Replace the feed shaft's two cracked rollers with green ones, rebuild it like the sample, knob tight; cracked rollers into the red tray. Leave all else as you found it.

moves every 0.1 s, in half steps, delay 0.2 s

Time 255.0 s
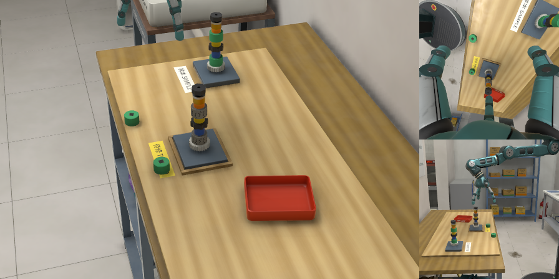C537 R473668577500600500600500507148t500416653i573542653m427542653e437590545

hold
Rt500506500i495497500m505497500
Rt500512500i490494500m510494500
Rt500511500i490494500m510494500
Rt500509500i491495500m509495500
Rt500506500i491495500m509495500
Rt500505500i491495500m509495500
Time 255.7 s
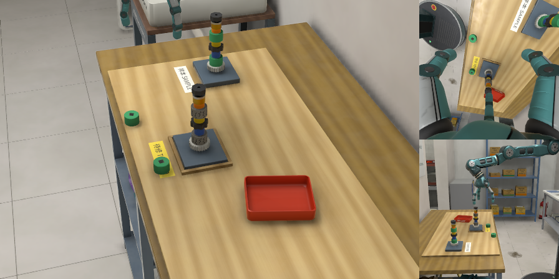C537 R473668577500600500600500507123t500430653i560535653m440535653e437590545

Rt500505500i491495500m509495500
Rt500507500i491495500m509495500
Rt500508500i491495500m509495500 B500500494
Rt500508500i490494500m510494500 B500500484
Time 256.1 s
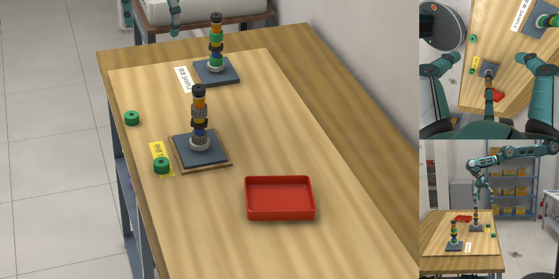C537 R473668577500600500600500507101t500438653i549528653m451528653e437590545

Rt500508500i490494500m510494500 B500500471
R501500496500502500500t500508500i490494500m510494500 B500500459
Rt500508500i489494500m511494500 B500500449
R503500497t500509500i489494500m511494500 B500500441
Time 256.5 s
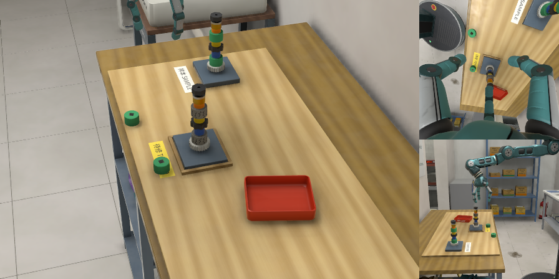C537 R479668567500600500600500498079t500446653i539522653m461522653e441589538

Rt500512500i489494500m511494500 B500500434
R500500498t500512500i495497500m505497500 B500500428
Rt500513499i496498499m504498499 B500500425
Rt500504499i494497498m506497498 B500500424
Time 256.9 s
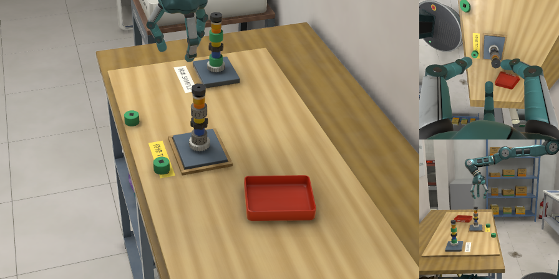C537 R490668539500600500598500478052t500460653i527516653m473516653e446590518

Rt500516495i478487490m522487490 B500500425
Rt500504500i500500501m500500501 B500500428
Rt500502501i506503502m494503502 B500500434
Rt500497502 B500500441
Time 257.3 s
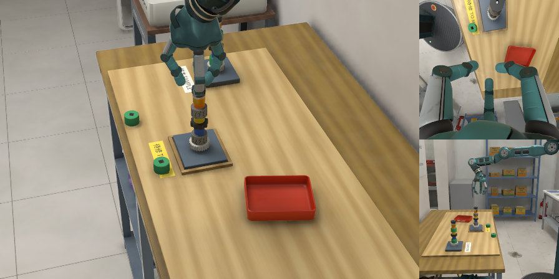C537 R495668504500600500590500456023t500474650i514508648m486508648e448590494

B500500449
R500500502 B500500459
B500500471
B500500483
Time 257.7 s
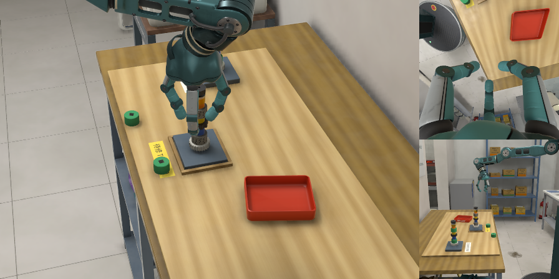C537 R494668478500600500581500442042t500471652i525515652m475515652e446590477

R501500504 B502500494
B509500498
B521500497
B534500493
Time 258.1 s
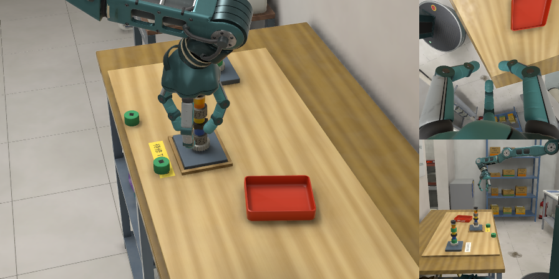C537 R494667475500600500580500440042t500471652i525515652m475515652e446590473

B545500490
B553499487
B559499486
B562499487
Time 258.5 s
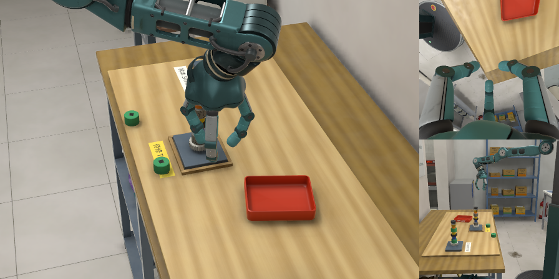C537 R509668460500600500578500438042t500471652i525515652m475515652e460590460

B561499488
R497498503 B557499488
B551500490
R498498501 B542500492
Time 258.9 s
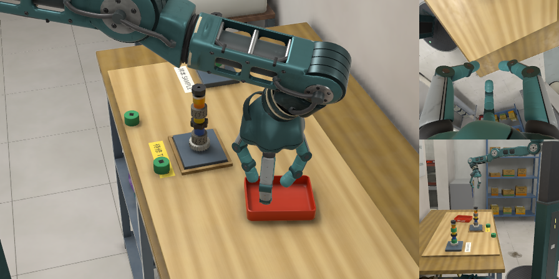C537 R531668434500600500575500434042t500471652i525515652m475515652e480590438

B531500492
B518500494
hold
hold
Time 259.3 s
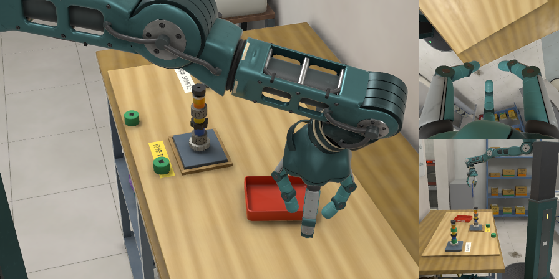C537 R539668423499600500574501433042t500471652i525515652m475515652e490590427

hold
hold
hold
hold
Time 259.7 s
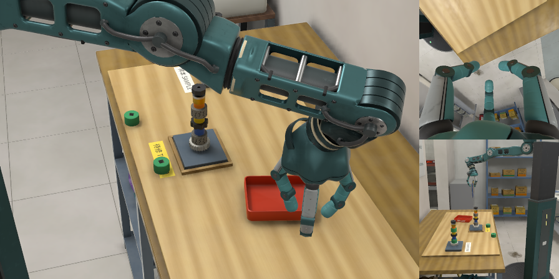C537 R538667425500600500574500433042t500471652i525515652m475515652e490590427

hold
hold
hold
hold
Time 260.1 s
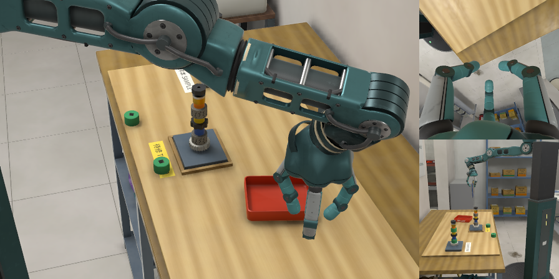C537 R538668424500600500574500433042t500471652i525515652m475515652e490590427

hold
R504502501498502500500
R508506508494504499500
R512510517490506500500
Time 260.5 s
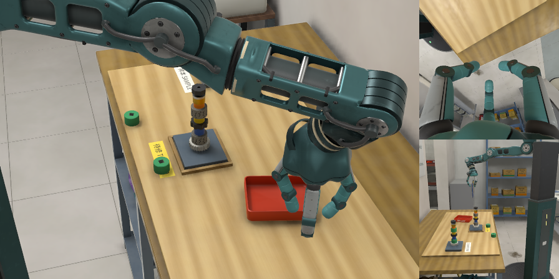C537 R539668424500600499574499432042t500471652i525515652m475515652e490589427

R518514529486510499500
R524516539481514495500
R528518548477516494500e498532551
R527520558475520492500e499552557
